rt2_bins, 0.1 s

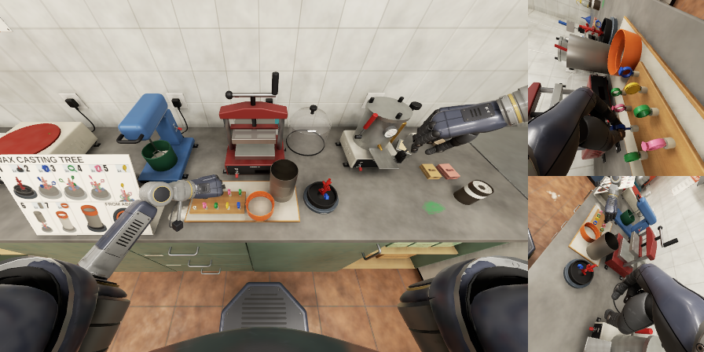R 437 -412 320, 24 -5 -97, 20 98 0, 9, tips 15 30 124, 16 63 125, 6 44 74, -10 40 66, -22 39 60. L 479 179 59, 57 0 -82, -11 99 -8, 0, tips 15 -39 124, 17 -51 125, 6 -44 68, -10 -40 61, -21 -40 55. Base. Head 0 53. Camera 107 -1 641, 61 0 -80, 0 -100 0

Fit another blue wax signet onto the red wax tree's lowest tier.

0 128 128 128 128 128 128 230 128 128 128 128 128 128 128 128 128 128 128 128 128 128 128 128 127 137 128 128 130 255 128 127 128 128 128 128 128 128 128 128 128 128 128 128 128 128 128 128 128 128
